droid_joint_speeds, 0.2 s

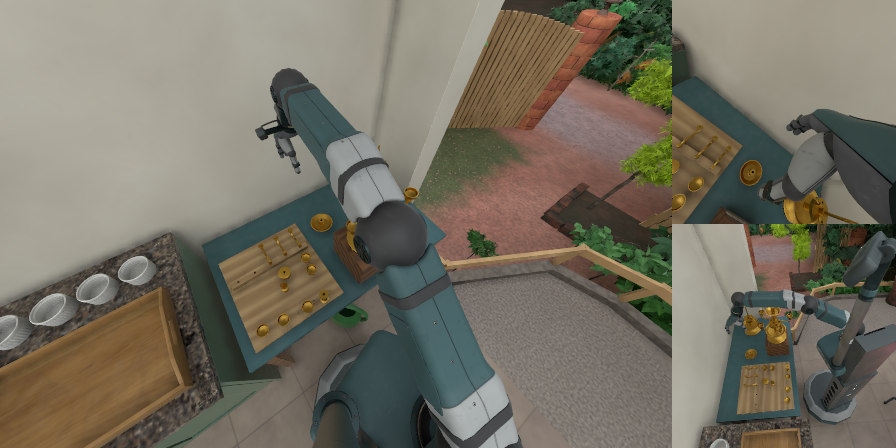R joints -68 50 38 68 -3, 308 656 443, -6 -23 -97, 33 92 -23, 96, tips 15 5 124, 22 114 120, 4 121 122. Torso joints 715. Base. Head 40 56. Camera -8 220 895, 43 36 -83, 64 -77 0

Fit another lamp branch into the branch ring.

[0.01, 0.01, -0.01, 0.00, -0.01, 0.00, 0.000, 0.000, 0.000, 0.000, 0.000, 0.000, 0.000, 0.000, 0.000, 0.000, -0.027, 0.000, 0.12, 0.00, 0.00]
